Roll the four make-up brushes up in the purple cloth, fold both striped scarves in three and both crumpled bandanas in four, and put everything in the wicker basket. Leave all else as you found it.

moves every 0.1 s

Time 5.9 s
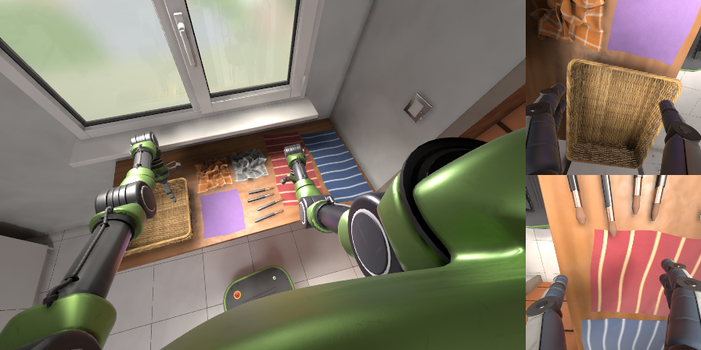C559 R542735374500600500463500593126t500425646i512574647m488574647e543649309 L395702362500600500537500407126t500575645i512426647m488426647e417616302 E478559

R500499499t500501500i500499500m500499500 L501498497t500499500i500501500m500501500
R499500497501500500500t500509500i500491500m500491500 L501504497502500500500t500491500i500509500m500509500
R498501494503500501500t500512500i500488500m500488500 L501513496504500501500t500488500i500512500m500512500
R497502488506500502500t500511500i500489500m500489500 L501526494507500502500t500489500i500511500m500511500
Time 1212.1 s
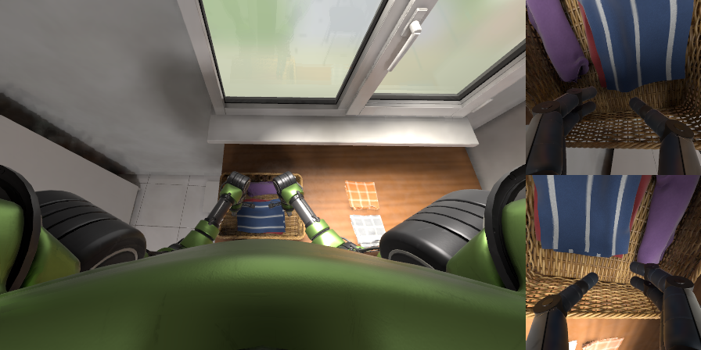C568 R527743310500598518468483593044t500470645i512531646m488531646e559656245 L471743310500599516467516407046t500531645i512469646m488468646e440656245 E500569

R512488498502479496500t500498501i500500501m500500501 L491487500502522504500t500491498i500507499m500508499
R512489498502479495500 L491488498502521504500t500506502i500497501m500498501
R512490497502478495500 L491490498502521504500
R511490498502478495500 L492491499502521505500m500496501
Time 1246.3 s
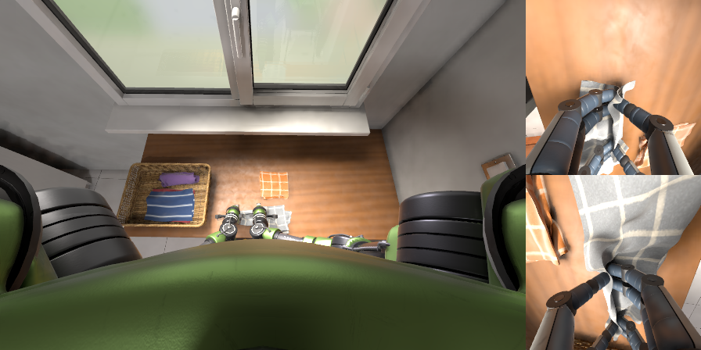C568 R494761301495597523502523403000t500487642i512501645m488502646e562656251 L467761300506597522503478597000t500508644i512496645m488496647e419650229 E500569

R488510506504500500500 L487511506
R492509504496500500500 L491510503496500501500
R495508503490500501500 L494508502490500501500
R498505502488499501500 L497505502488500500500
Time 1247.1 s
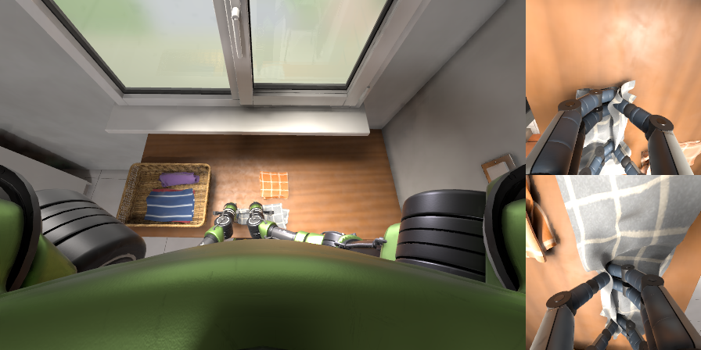C568 R490765302494599510503511401000t500487642i512501645m488502646e555656253 L464765302506599511503489599000t500508644i512496644m488496647e428651226 E500569

hold
hold
hold
R501502500498500500500 L500501500497500500500
R500503501495500500500 L500502500494500500500
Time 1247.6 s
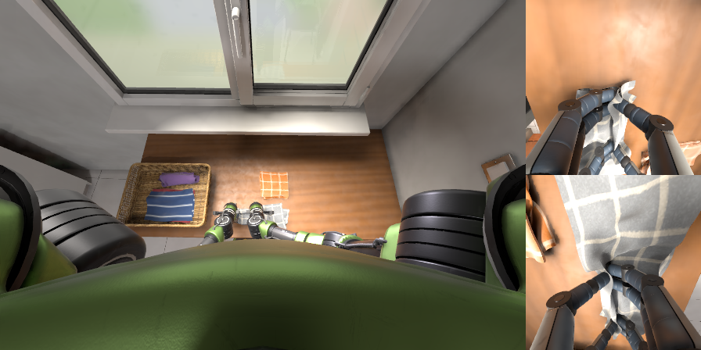C568 R490765302494599510503510401000t500487642i512501645m488502646e555656253 L464765302506599511503489599000t500508644i512496644m488496647e429651226 E500569

R500503502493500500500 L500503501492500500500
R500503502492500500500 L500504501492500500500
hold
hold
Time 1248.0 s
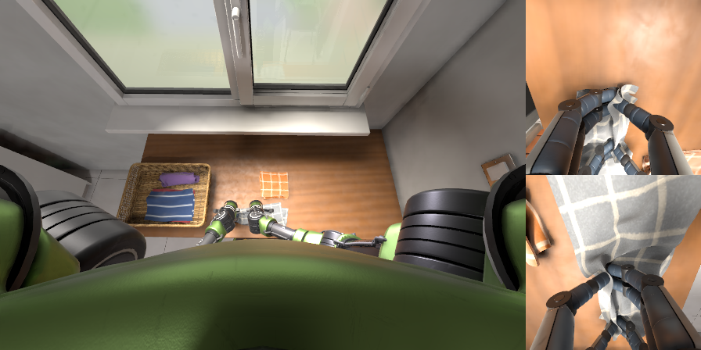C568 R490766302494600502503502400000t500487642i512501645m488502646e554656254 L464766302506600502503498600000t500508644i512496644m488496647e432652227 E500569

hold
hold
hold
L500500500
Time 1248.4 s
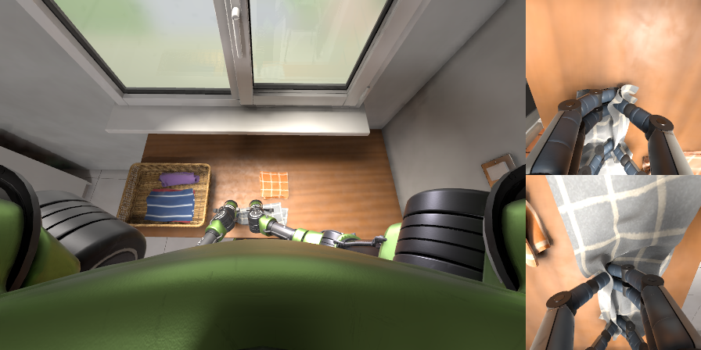C568 R490766303494600501503501400000t500487642i512501645m488502646e554656254 L464766302506600501503498600000t500508644i512496644m488496647e432652227 E500569

hold
hold
hold
L500500500
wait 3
Rt500513494i500488493m500486492 Lt500484492i500511495m500516492
Rt500502499i500502499m500500498 L500501500t500497497i500498499m500502497
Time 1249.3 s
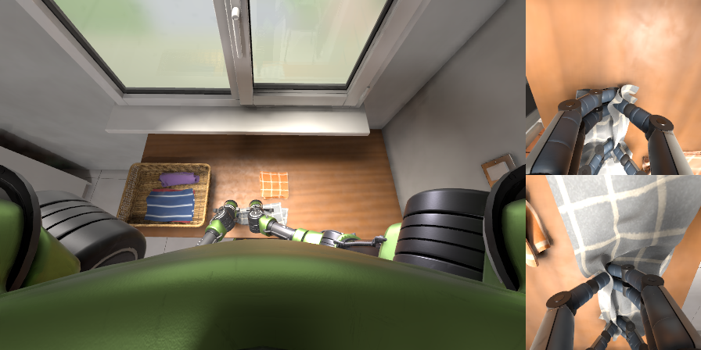C568 R490766303494600501503501400000t500487642i512501645m488502646e554656254 L464766302506600501503499600000t500508644i512496644m488496647e432652227 E500569

Rt500482503i500525502m500524502 L500502500t500520502i500476503m500477501
Rt500470503i500540501m500534501 Lt500533502i500469503m500465500
Rt500468502i500537501m500531501 L500501500t500535502i500466502m500468501
Rt500476500i500532499m500529499 Lt500521500i500472500m500472499
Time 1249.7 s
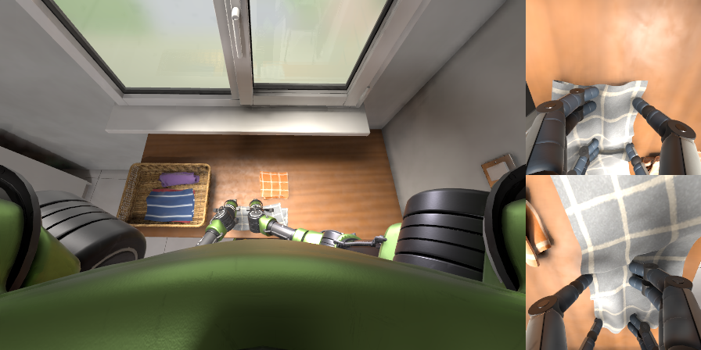C568 R490766303494600501503501400057t500459645i512533646m488532647e554656254 L464766303506600501503499600056t500540646i512468647m488465647e432652227 E500569

Rt500492500i500524498m500520498 Li500477499m500481498
Ri500520498m500511499 Lt500502500i500482499m500486498
Rt500502500i500512499m500502500 Li500488499m500498500
Rt500502500i500506500m500497500 L500501499m500504501
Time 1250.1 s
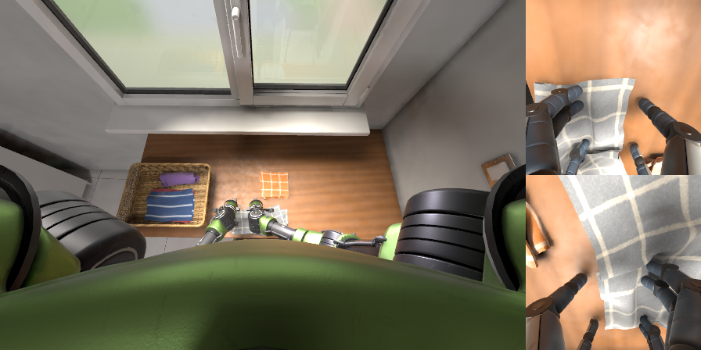C568 R490766302494600501503501400079t500454645i512553645m488546646e554656254 L464766302506600501503499600077t500544646i512450646m488451646e432652228 E500569

Rt500502500i500501501m500496501 Li500498500m500506501
R500500501i500497501 Li500501501
Ri500495501 L500500500i500503501m500504500
R500500501i500493501m500496500 Li500504501m500504500
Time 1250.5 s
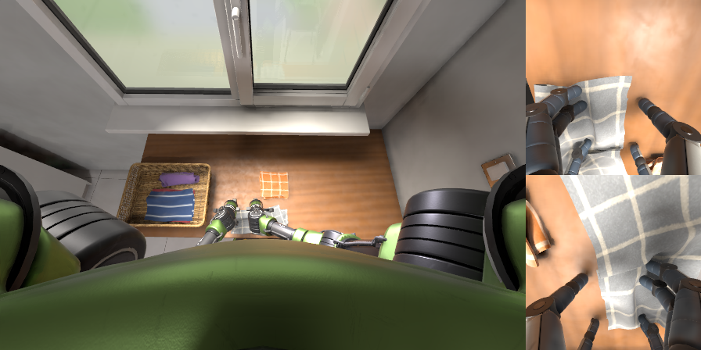C568 R490766303494600501503501400076t500456645i512552645m488544647e553656254 L464766302506600501503499600075t500544646i512449646m488456646e432652228 E500569

Ri500493501 L500501501i500505501m500504500
Ri500492501 L500501502i500507501
R500500501i500492501m500499500 Li500508501
Ri500492501m500501500 Li500509501
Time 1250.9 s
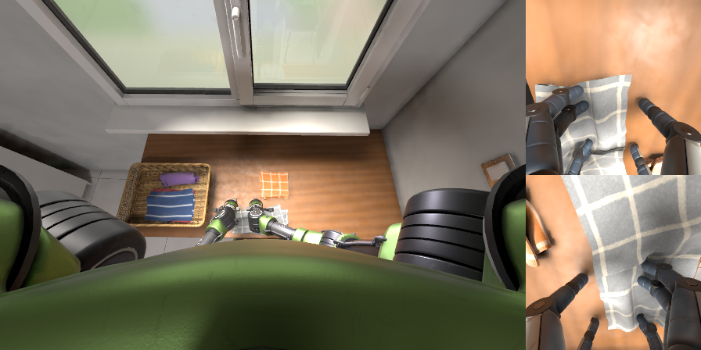C568 R490766303494600501503501400072t500456645i512547646m488542647e553656254 L464766303505600500503500600073t500544646i512451646m488458646e432652228 E500569

Ri500493501 Li500509501
R501501501i500494501 L499501502i500509501
Li500509501m500499500
R501501501 Li500509501
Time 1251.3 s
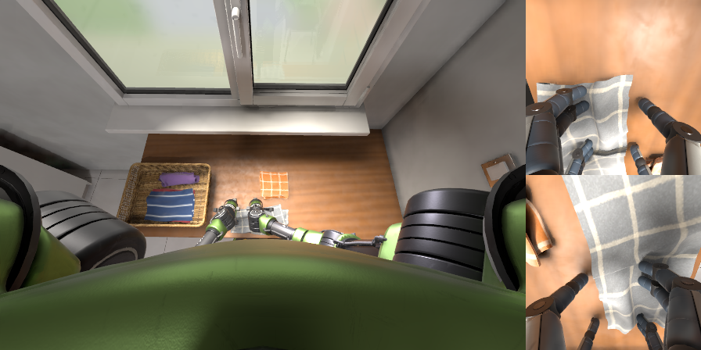C568 R490766303494600501503501400070t500456645i512543647m488542647e553656254 L464766303505600500503500600070t500544646i512456646m488458646e432652228 E500569

R500500501i500496500 L500500502
R500497501 L500497502i500508501m500499500
R500493501 L499493502
R501487500i500501500 L499487501i500504500
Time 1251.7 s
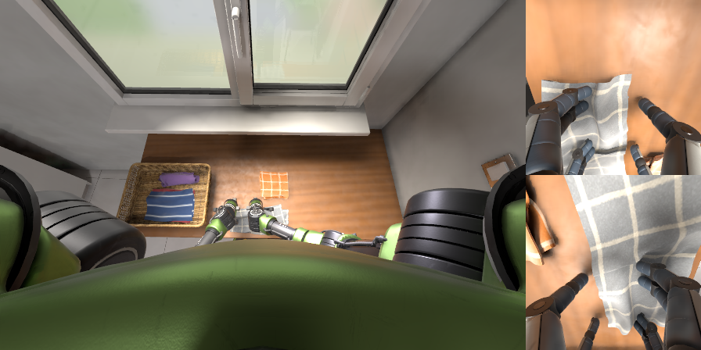C569 R490765303494600501503501400068t500456645i512539647m488542647e554656254 L464765303506600500503499600067t500544646i512463647m488458646e432652227 E500569

R501483499i500503500 L499482500i500497500
R503480499 L499480499i500495499
R503481499 L498481499i500495499
R503487499 L499486499500501500500
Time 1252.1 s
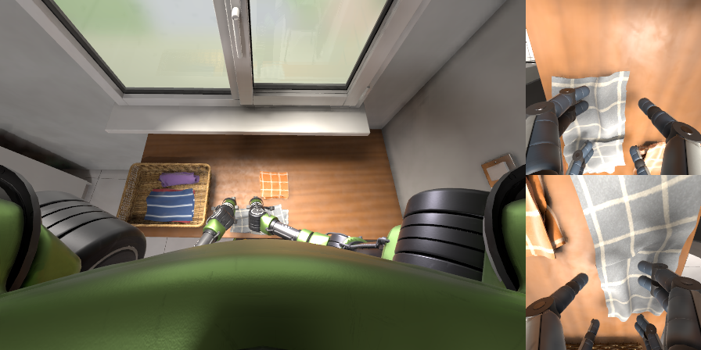C568 R491759303494600501503501400070t500456645i512542647m488542647e558656252 L463759303506600501503499600069t500544646i512459647m488458646e431650223 E500569

L499493500i500498500
R500498500
hold
Ri500501500
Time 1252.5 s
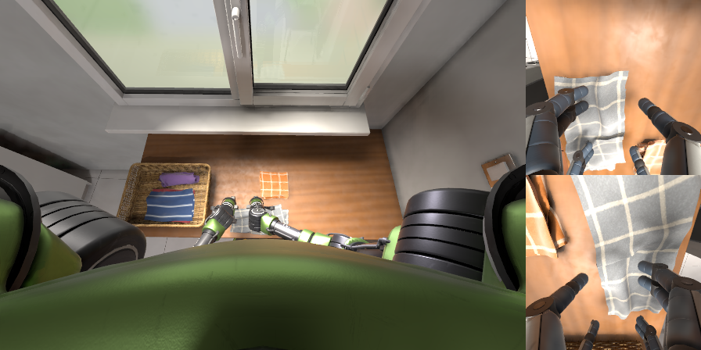C569 R491757303494600501503501400070t500456645i512542647m488542647e559656251 L463757303506600501504499600070t500544646i512457647m488458646e431650222 E500569

hold
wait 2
R501500500 L502500499
hold
hold
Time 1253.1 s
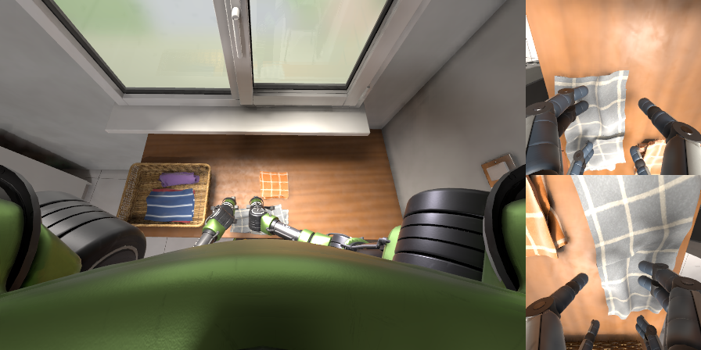C568 R491758303494600501503501400070t500456645i512543647m488542647e559656251 L463758303506600501504499600070t500544646i512457647m488458646e431650222 E500569

hold
R502499500t500501500i500499500m500499500 Lt500499500i500501500m500501500
R505497499500501500500t500502500m500498500 L502498499t500491500i500505500m500505500
R511494499500502500500t500510499i500493499m500493499 L503496498501499500500t500490500
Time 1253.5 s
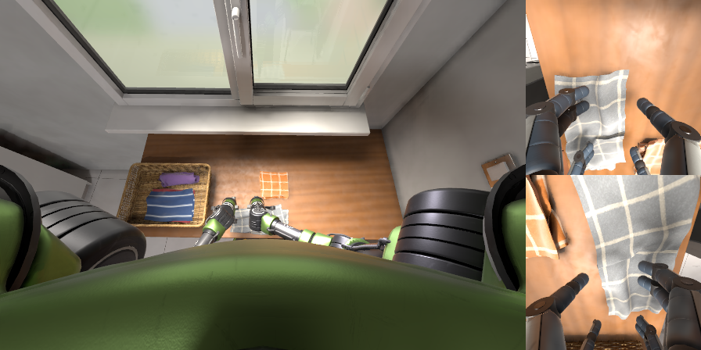C568 R492757303494600501503501400069t500456645i512542647m488542647e560656251 L463757303506600501504499600067t500542646i512458647m488459646e431650222 E500569

R519491499499504499500t500502500i500499500m500499500 L506493497501498501500t500495500i500505500m500505500
R526488499499506499500t500510499i500492499m500492499 L508491496501498501500t500496500i500505500m500505500
R531488499499507498500t500499500i500499500m500500501 L510491495501498501500i500505500m500505500
R534489499499508498500 L510493494502498502500t500496499i500502500m500502500
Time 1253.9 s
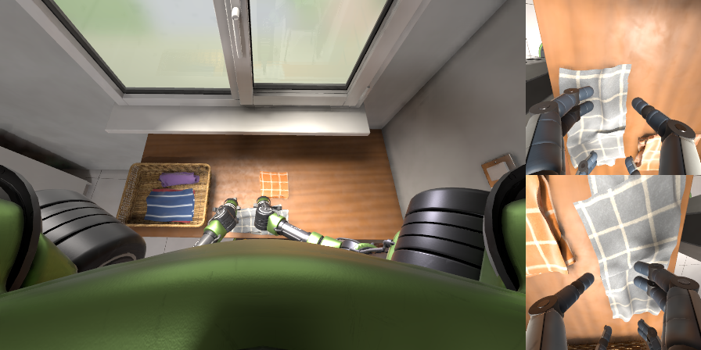C568 R499754303495600500497500400055t500464645i512536646m488536646e566656247 L465755302505600502502498600053t500535646i512464647m488465646e427649223 E500569

R536493499499507498500t500497501 L511495494502498502500t500490498i500507499m500507499
R536496499498506498500m500501500 L511497495501498502500t500501500i500502500m500501500
R537499499497506498500 L511499494500498502500t500503500
R537500498496505498500 L511500494500498502500t500505501
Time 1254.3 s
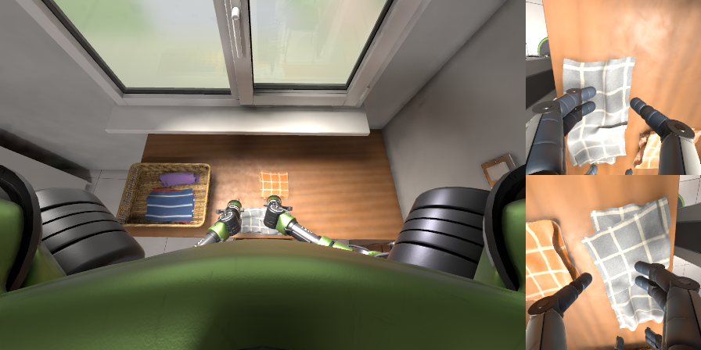C568 R513752303498600498488497401060t500461646i512538646m488538647e571654241 L469754300502600504499496600049t500533645i512468647m488467646e422650226 E500569

R536500498496505498500 L511501494500498502500
R534500498497504498500 L511501495500498501500
R528500498498503498500 L509502496
R521500498499502498500 L506502496500499501500
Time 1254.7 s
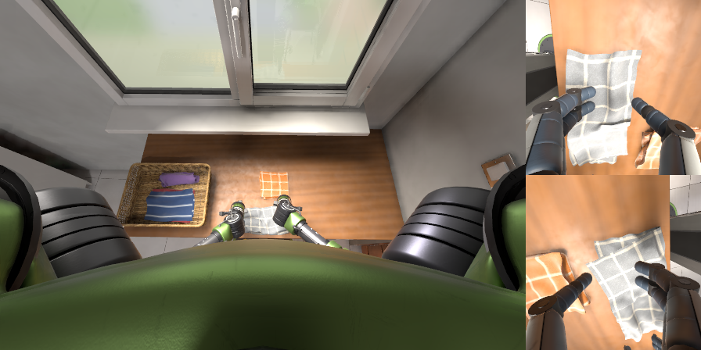C568 R524752302499600494483494402060t500461646i512538646m488538647e573653235 L473754298501600504497496600050t500534646i512468647m488467646e420650231 E500569

R512499499499502499500
hold
R502500500
hold
hold
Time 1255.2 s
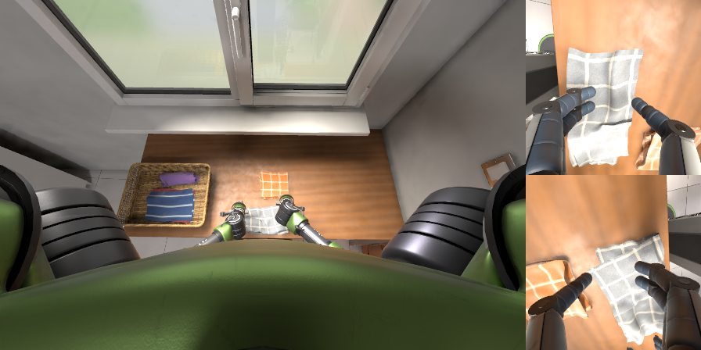C568 R526752302500600493482493402060t500461646i512538646m488538647e573652233 L473755298500600504497496600050t500534646i512468647m488467646e420650232 E500569

hold
R497502500499499500500 L502501500
R494506500498499500500 L503504499499501500500
R490511500497499500500 L504507499
R488515500496498500500 L504511499498502500500
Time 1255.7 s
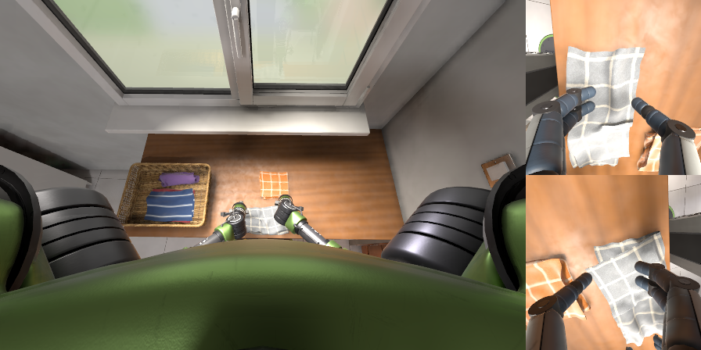C568 R525754302500600491483491402060t500461646i512538646m488538647e572653235 L474756298500600503498497600050t500534646i512468647m488467646e420651233 E500569

R488518501495498500500 L505514499498502500500
R489519501494498500500 L504517499498502500500
R492519501494499501500 L505518499
R496518500496499501500 L504518500499501500500
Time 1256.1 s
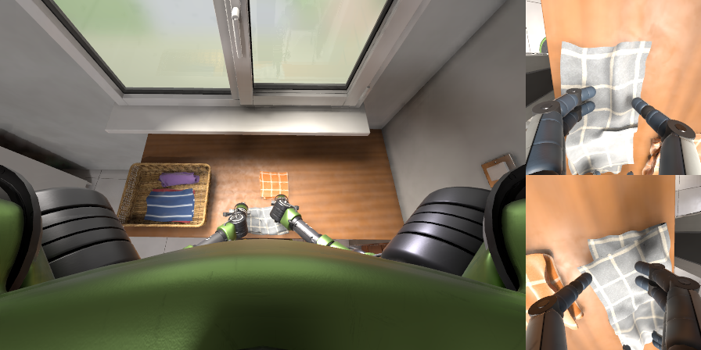C568 R521759302500599486485486402060t500461646i512538646m488538647e567655240 L475760297500600501500499600050t500534646i512468647m488467646e424652236 E500569

R499514499 L503516499
R500511499 L502512500
L501507499
hold
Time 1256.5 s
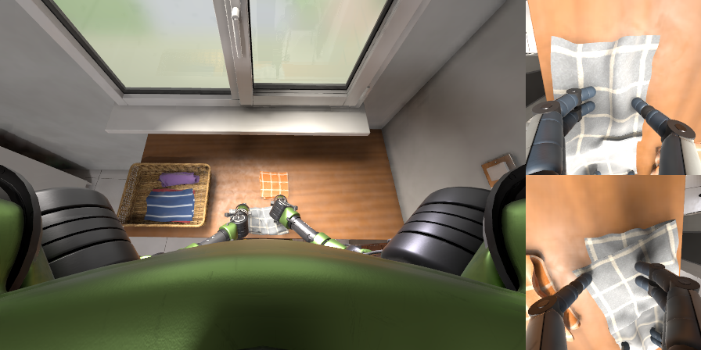C569 R521765302500599483485483403060t500461646i512538646m488538647e564655243 L476766297500600500500500600050t500534646i512468647m488467646e426653238 E500569

hold
Li500499500
Rt500499500
hold
R500501500 L500501500499500500500
L500502500498500500500
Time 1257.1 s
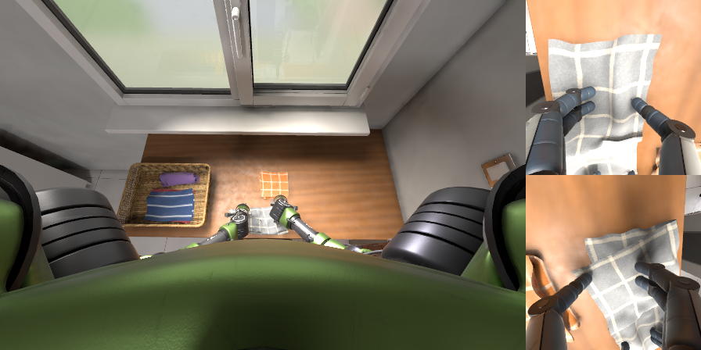C568 R521765302500599483486483402060t500461646i512538646m488538647e564655243 L476766297500600500500500600050t500534646i512467647m488467646e426653238 E500569

R500502500 Li500499500
L500501500499500500500m500500501
R501502499
R503501499
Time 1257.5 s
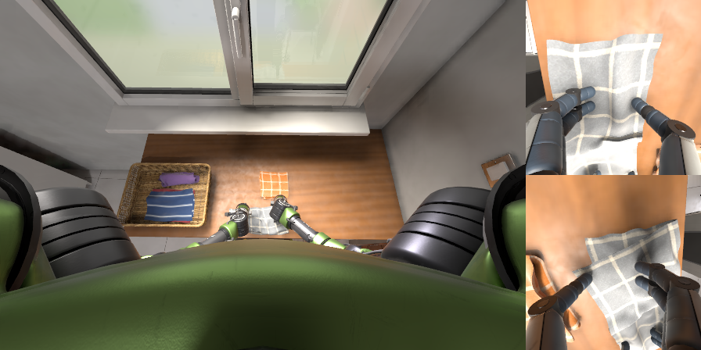C568 R521765303500599484485484402059t500462645i512538646m488538647e564655243 L476766298500600499500501600050t500534645i512467646m488467647e427654238 E500569

R506501499t500498500
R507501498
R508501498
R508501498
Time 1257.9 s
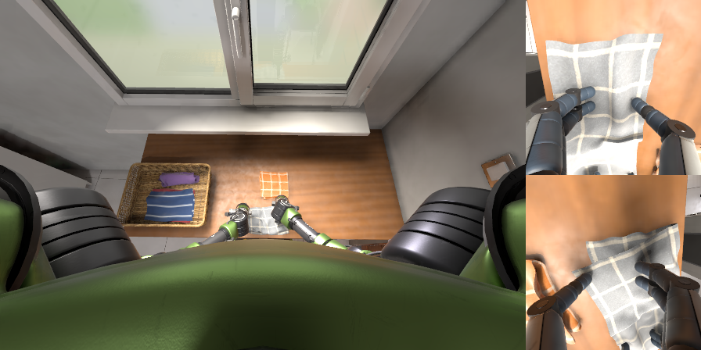C568 R523765302499599484486484402060t500461645i512538646m488538647e565655242 L476766298500600498500502600050t500534645i512467646m488467647e427654238 E500569

R508501498499500499500
R508501498
R508501499
R508501499 Lm500499499
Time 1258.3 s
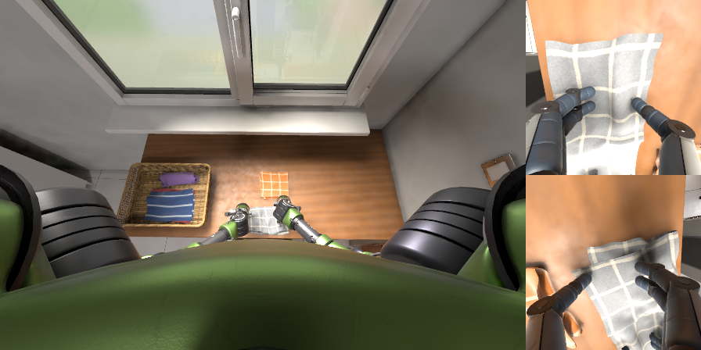C568 R525765302500599483486483402060t500461645i512538646m488538647e565655240 L476766298500600498500502600050t500534645i512467646m488467647e427654238 E500569

R508501499
R508501498
R508501498
R508501498t500499501
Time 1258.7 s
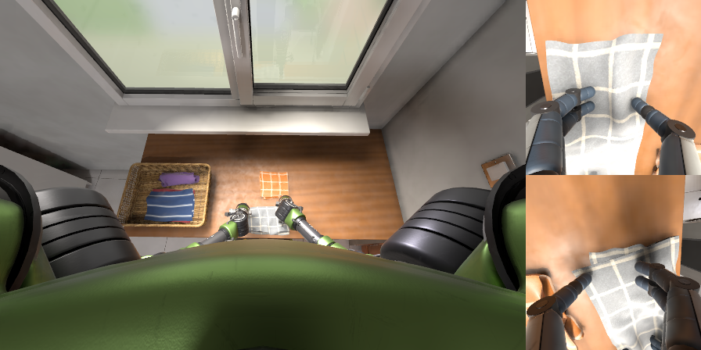C568 R527765302500599483486483402060t500461645i512538646m488538647e566655239 L476766298500600499500501600050t500534645i512467646m488467646e427654238 E500569

R507501498 Li500501500
hold
R503502499
hold
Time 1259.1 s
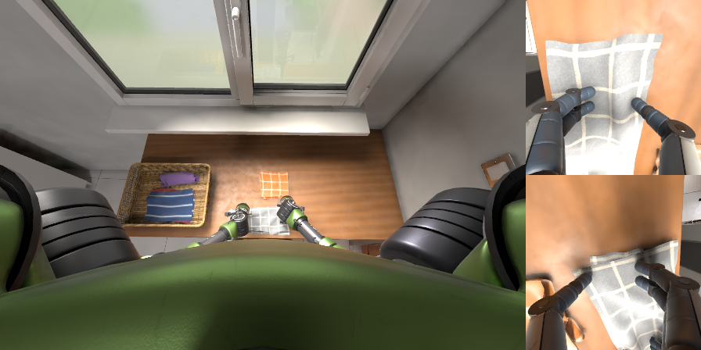C568 R529765302500599483486484402060t500461646i512538646m488538647e566655238 L476766298500600499500501600050t500534645i512467646m488466646e427654238 E500569

hold
Rt500499500
R501501499 L500500499
R502495499501502500500 L499495499500499500500
R503489500503504500500 L499488499500498500500
R504482501505508499500 L498481499501497500500m500501500
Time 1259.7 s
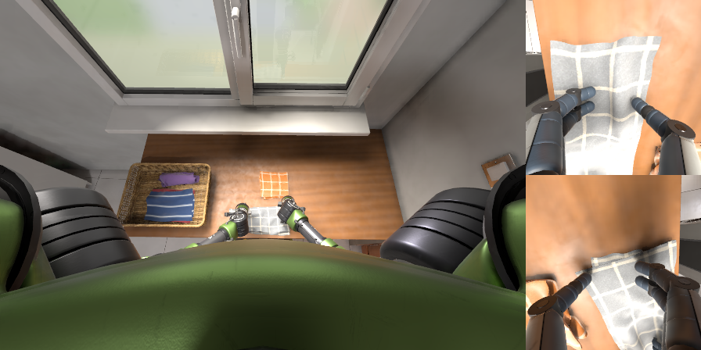C569 R530763301500599485483486403061t500460646i512538646m488538647e567654236 L476764297500600499499501600050t500534646i512467646m488466646e426653237 E500569

R504478500506511499500t500501500 L498478499502495500500
R503479501506516499500 L496479498502494500500
R502483501504518499500 L495483499502493500500
R501489502502514499500 L496489499501495500500
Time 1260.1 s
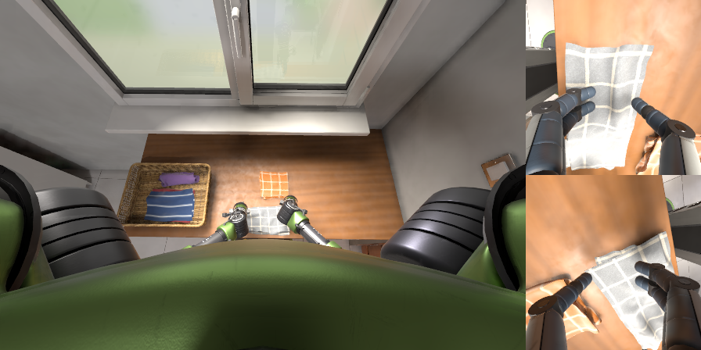C568 R531756302499600491465492407060t500461646i512538646m488538647e571653234 L475757297500600501492499600050t500534646i512467646m488467646e422652235 E500569

L498495500500497500500
hold
hold
hold
hold
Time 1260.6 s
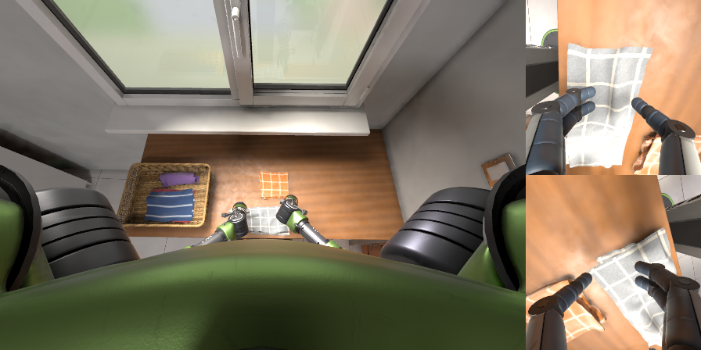C568 R531755302499600492462492408060t500461646i512538646m488538647e571653234 L474756297500600501490499600050t500534646i512467646m488467646e421651234 E500569

R500496500501507499500t500505500i500495500m500495500 L497496499501497500500t500498500i500501500
R501493500502515499500 L495492498501495500500t500491498i500507499m500506499
R501490501503520499500t500505500i500495500m500495500 L493490498501493500500t500497499i500502500m500501500
R502490501503522499500t500505500i500495500m500495500 L492491497501492500500t500490498i500508499m500508499
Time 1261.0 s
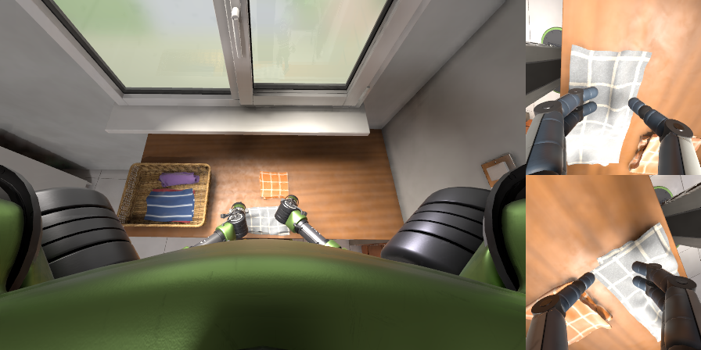C568 R531753302499600494450494414051t500465646i512533646m488534647e571653234 L473754297500600502486498599041t500529644i512471646m488470646e420651233 E500569

R501491502503522499500t500506498m500495499 L491492497501491500500t500502501i500499501m500500501
R501493501502522499500t500502500m500497500 L492492497501491500500
R501493502502522498500i500499500 L491493498501492500500
R501494501502522498500 L491494497501492500500
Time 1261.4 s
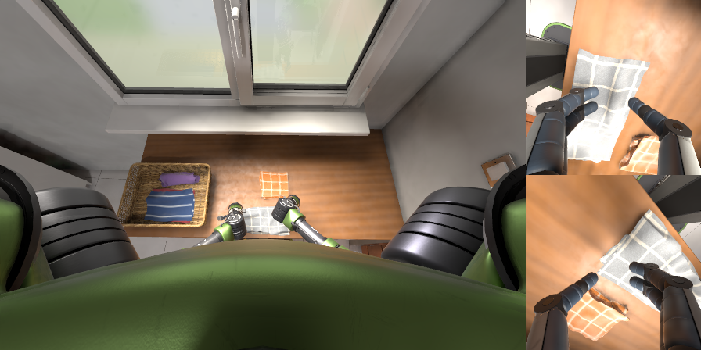C568 R531751303499600497429497430044t500469645i512530646m488530647e570654236 L470752296500600503475497597042t500530645i512471647m488471647e418650232 E500569

R501494501502522498500 L492495498501492500500
R500495501502522499500 L493495497501492500500
R500494502502522500500 L494495498501492500500
R500494502502522501500 L493495498501492500500
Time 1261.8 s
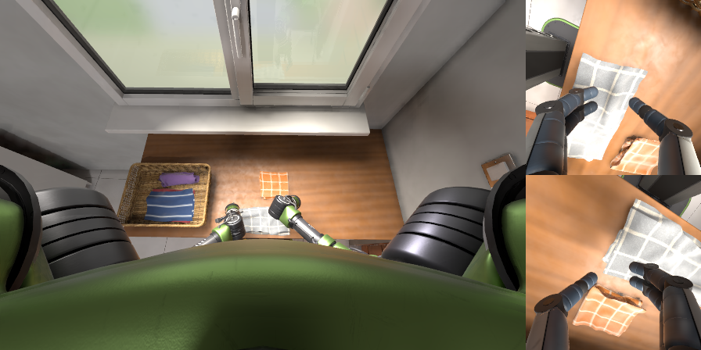C568 R531749304499600500413500451044t500469646i512530646m488530647e569654239 L468750295500600504466496594043t500531645i512471647m488470647e417649231 E500569

R500494502502522501500 L494495498501492500500
R500495502502522501500 L493495497501492500500
R500495502502522501500 L494495497501492500500
R500495501502522501500 L494495498501492499500
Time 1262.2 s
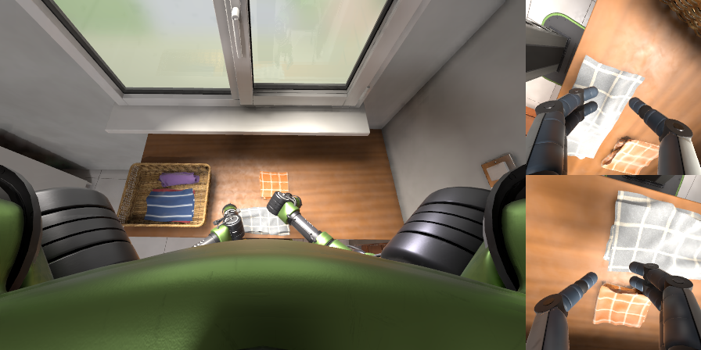C568 R531747305498600503403499475044t500469646i512530646m488530647e567655240 L465748295500600505457495590043t500531645i512471647m488470647e415649230 E500569

R500494501502522501500 L495495498501492499500
R500495501502522502500 L495496498501492499500
R500495502502522502500 L494496498501492500500
R500495502502522502500 L494496498501492500500
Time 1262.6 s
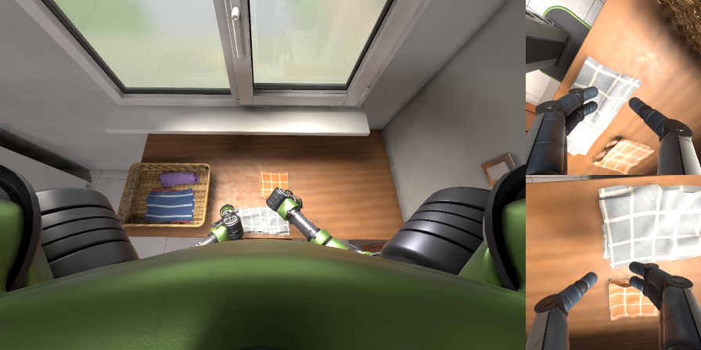C568 R531745305498600506400498501044t500469646i512530646m488530647e565655241 L463747294501600506449495586043t500531645i512471647m488470647e414648229 E500569

R499495502502522501500 L494496498501492500500
R499496502502522501500 L495497498501492500500
R499497502502522501500 L495497498500492500500
R499497501502522502500 L495498498500492500500
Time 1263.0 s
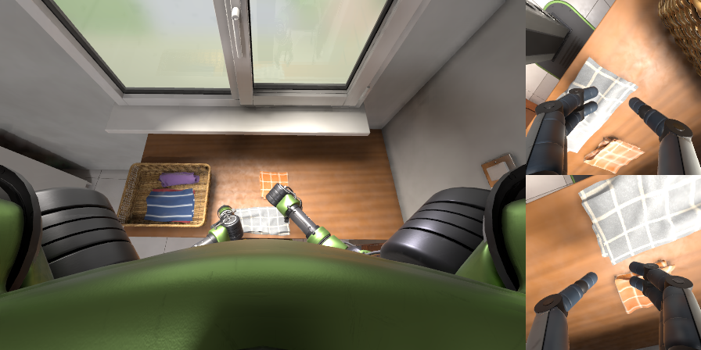C568 R531744306498600509404496527044t500469646i512530646m488530647e564655242 L461746294500600507441494581043t500531645i512471647m488470647e414648228 E500569

R499497501502522502500 L495498498501492500500
R499497502502521502500 L496498498501492499500
R499497502502521501500 L496498498501493499500
R499498502502519501500 L496499498501493500500
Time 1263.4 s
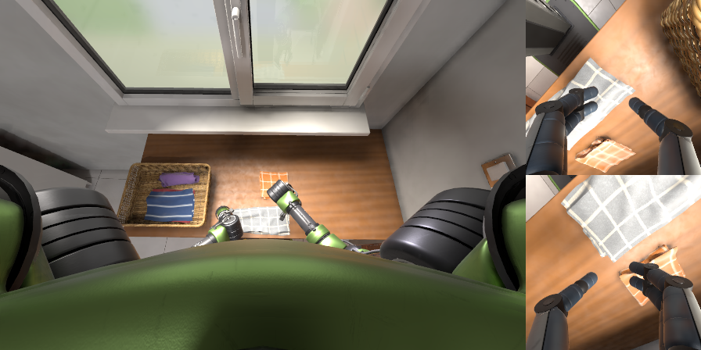C568 R531743307499599512414493550044t500469646i512530646m488530647e562656243 L460745293500600508434494575043t500531645i512471647m488470647e414647228 E500569

R499499501501516501500 L497499498501495500500
R499499501501512501500 L498499499501496500500
hold
hold
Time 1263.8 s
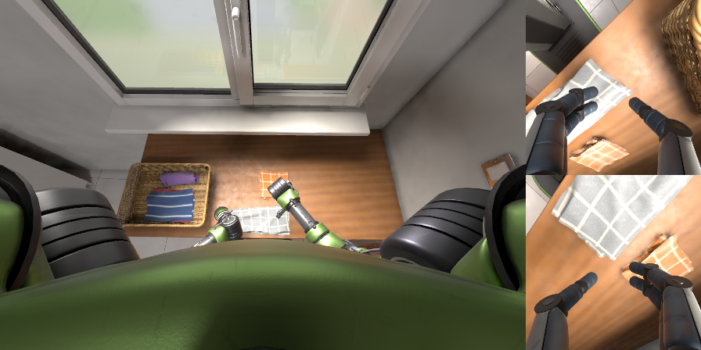C568 R530742307500599514423491563044t500469646i512530646m488530647e562656244 L459745293500600509430493571043t500531645i512471647m488470647e414647228 E500569

R501500500500501500500
hold
hold
R500500499
B500496500
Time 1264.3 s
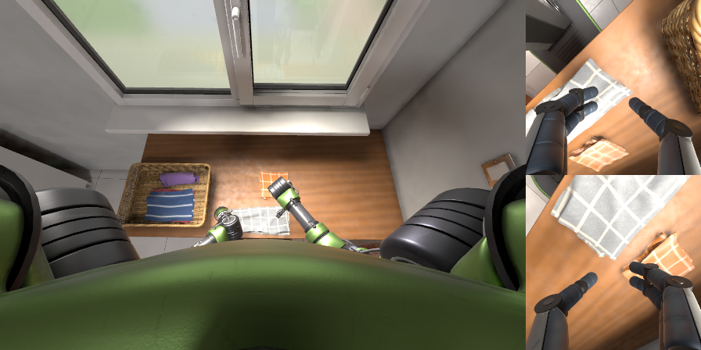C568 R530743308500599514424491564044t500469646i512530646m488530647e561656244 L459745293500600509430493571043t500531645i512471647m488470647e414647228 E500569

B500484500
B500469500
L505499499 B500457499
B500451499
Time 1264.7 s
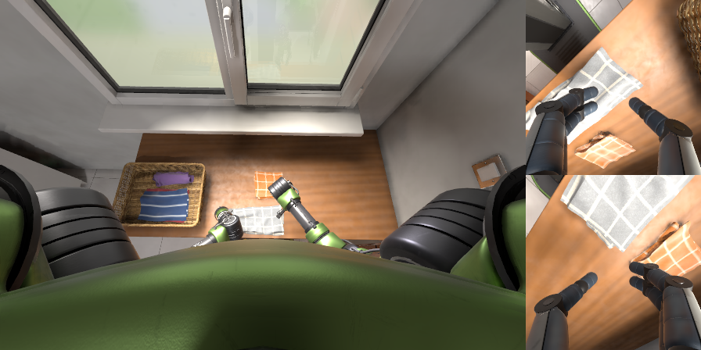C568 R533742307501599514423492564044t500469646i512530646m488530647e565656244 L461745293501600509430494571043t500531645i512471647m488470647e417647228 E500569

B500452500
B500459500
B500473499
B500489500
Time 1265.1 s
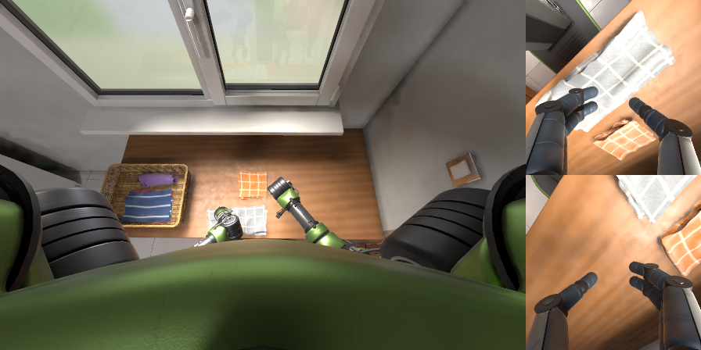C568 R528743307499599514424491564044t500469646i512530646m488530647e557656244 L456745293499600509430493571043t500531645i512471647m488470647e409647228 E500569

hold
hold
hold
hold
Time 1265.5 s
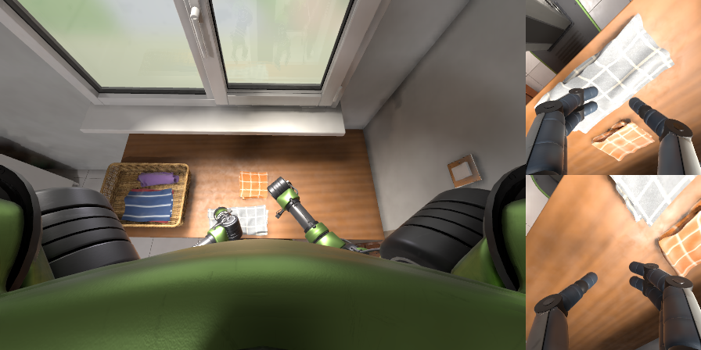C568 R531742308501599514423492564044t500469646i512530646m488530647e563656244 L459745293500600509430494571043t500531645i512471647m488470647e415647228 E500569

hold
hold
hold
hold
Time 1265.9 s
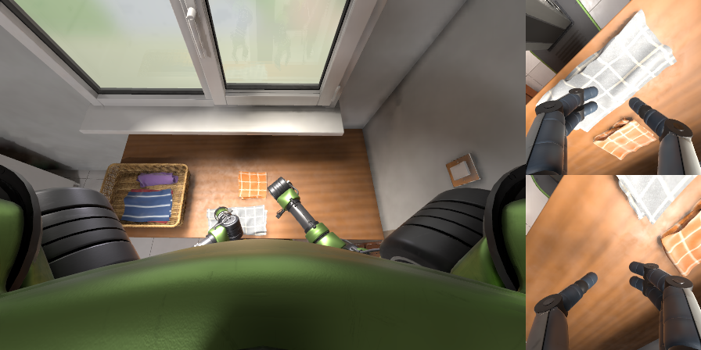C568 R530743307500599514424491564044t500469646i512530646m488530647e560656244 L458745293500600509430493571043t500531645i512471647m488470647e413647228 E500569

hold
hold
hold
hold
